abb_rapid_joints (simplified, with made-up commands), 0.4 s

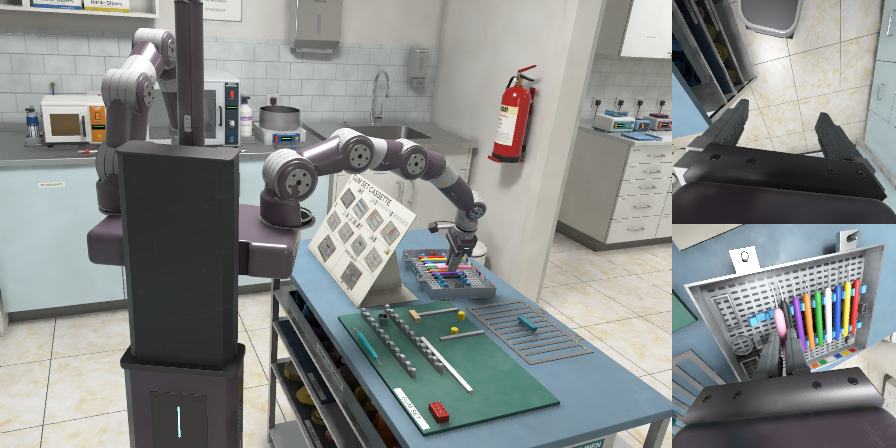R joints 62 71 16 41 23 49 0, 382 -655 73, 30 7 -95, 93 20 31, 11. L joints -7 12 34 107 0 27 7, 387 148 199, 0 0 -100, 0 100 0, 94. Torso joints 834. Base. Camera -1173 -322 776, 93 1 -36, 4 -100 7
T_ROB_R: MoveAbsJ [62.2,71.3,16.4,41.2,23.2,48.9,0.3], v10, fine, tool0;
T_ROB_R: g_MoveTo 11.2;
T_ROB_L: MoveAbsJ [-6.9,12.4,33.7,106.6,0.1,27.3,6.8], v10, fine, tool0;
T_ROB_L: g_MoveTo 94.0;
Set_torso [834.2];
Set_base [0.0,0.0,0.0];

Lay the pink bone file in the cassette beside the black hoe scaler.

T_ROB_R: MoveAbsJ [62.0,74.3,15.7,39.2,23.8,48.5,-0.6], v40, fine, tool0;
T_ROB_R: g_MoveTo 0.3;
Set_base [0.1,0.0,0.0];
